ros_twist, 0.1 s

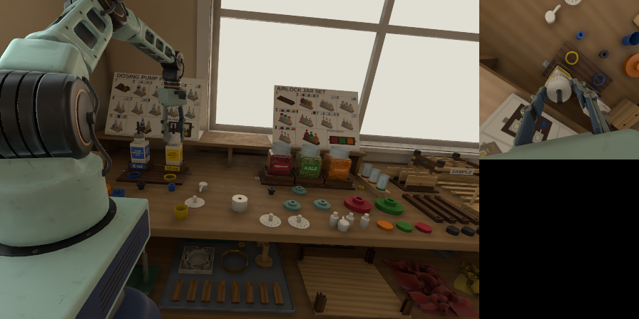R 675 -8 1031, 0 -1 -100, -80 61 0, 62. Base. Camera -259 -239 1289, 94 -5 -35, -2 -100 8

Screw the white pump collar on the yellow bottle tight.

twist: {linear: {x: -0.001, y: 0.002, z: 0.004}, angular: {x: 0.00, y: 0.01, z: 2.08}}
gripper: {position: 0.062}
cmd_vel: {linear: {x: 0.000, y: 0.000}, angular: {z: 0.00}}
